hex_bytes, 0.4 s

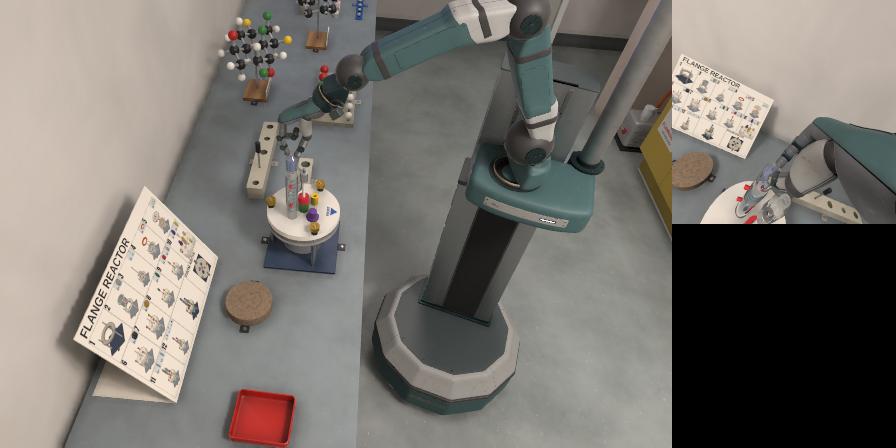R -60 805 945, -8 97 -23, -97 -2 26, 2, tips 16 34 125, 16 58 125, 7 43 68. Base. Camera 1173, 4 74 67, 100 -5 0

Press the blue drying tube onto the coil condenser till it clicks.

8117FD807800800800F54800800800800800800800800800800800800
